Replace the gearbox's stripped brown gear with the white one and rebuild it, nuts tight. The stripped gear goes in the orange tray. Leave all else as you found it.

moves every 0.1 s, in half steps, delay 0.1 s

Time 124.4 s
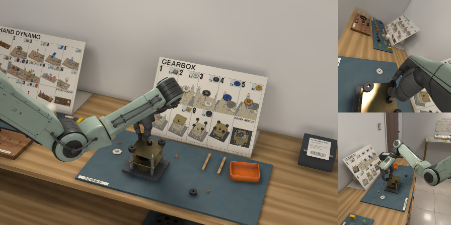C532 R489742599499600502446498584012t520535649i520579650m508554576r486552567e439705533

R500498500500538500500t500498500m500500501r500499501
R498498499500562500500t500498500m500499506r500498506
R497498498500570500500t500498500m500499507r500497508
R497500498500572500500m500500507r500497508
R497502501499574497500m500500503r500499506
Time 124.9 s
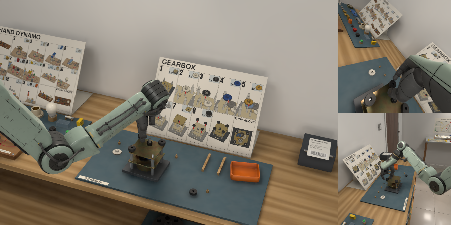C532 R489742598499600501490498599016t519532648i520581650m508553582r486549574e430712527

R499502502499572497500m500500503r500500504
R499502502501572498500m500500503
R497500501501572498500
R498500499500570500500m499500503
R500500500498568499500
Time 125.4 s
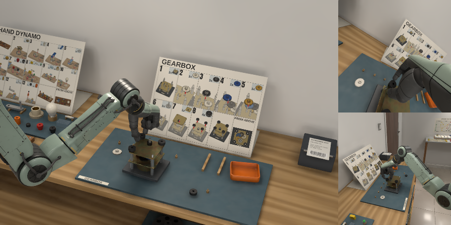C532 R489742599501600502557498582016t519532648i520581650m508553586r486549579e414720523

R499500502498568499500m500500502
R499500502498568499500m500500502
R497502501498570499500
R497502501498572499500
R499500502498572499500
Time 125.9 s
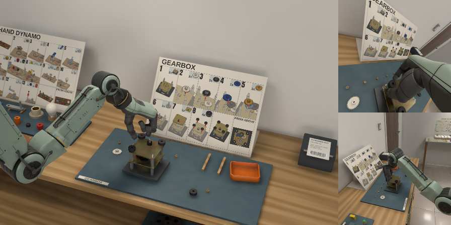C532 R489742598501600501596499529016t519532648i520581650m508552589r486549579e408721526

R501500503498572499500t500501500i500499500
R499500502497572501500t500504500i500496500
R499500502497572501500
R501500503497572501500t500504500i500495500
R499500502497562501500t500501500i500498500
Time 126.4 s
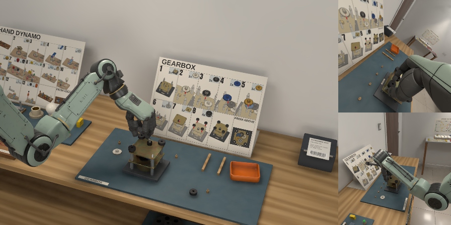C532 R489742599502600500592498461011t519535648i521578650m508552590r486549579e411716539

R499500502497510501500t501506498i501493498m500500498r500500498
R500500500499456502500t502512496i502487496m500500496r500500496
R498498496500432500500t501513496i502486495
R498498496500426500500t501513497i502486496m500500496r500500497
R498498499500426500500m500500496r500500497
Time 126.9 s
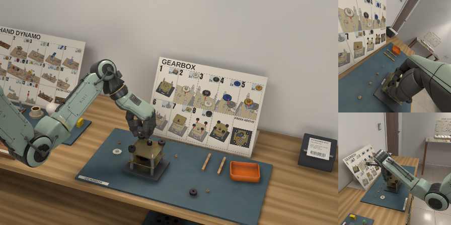C532 R489742599502600499598498479008t521537648i521577650m508553586r486549575e410716538

R500498500500428500500t499512497m500500496r500500497
R499498497502428501500m500500496r500501497
R499500497502426501500m500500496r500501497
R501500498502428501500
R501498498502430501500m500500497r500501497
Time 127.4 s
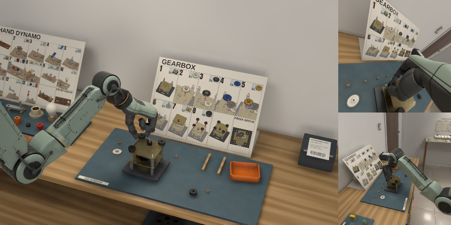C532 R489742599502600500588499547008t521538648i521577650m508553579r486550571e408721526

R500500500502430501500
R500500500502432501500t499512497m500501498r500501498
R501500498502430501500
R501500498502428501500
R500500500499428502500
